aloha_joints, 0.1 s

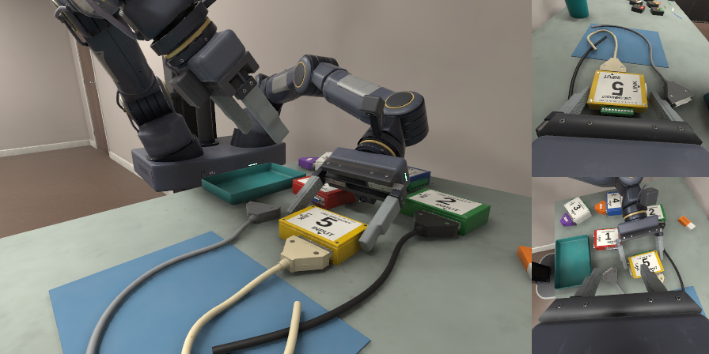R joints 15 50 17 44 7 87 88, 631 -209 948, 3 64 -77, 100 -5 0, 72. L joints -16 87 -13 22 54 63 91, 703 -151 820, 11 -84 -53, -99 -13 0, 108. Torso joints 408. Camera 964 -428 1007, -79 54 -31, 57 82 -2
[-0.276, 1.510, -0.225, 0.376, 0.935, 1.108, 1.592, 0.98, 0.263, 0.868, 0.294, 0.775, 0.126, 1.511, 1.535, 0.65, 0.408]

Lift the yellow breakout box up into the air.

[-0.275, 1.507, -0.222, 0.380, 0.937, 1.107, 1.588, 0.66, 0.263, 0.868, 0.294, 0.775, 0.126, 1.511, 1.535, 0.65, 0.408]
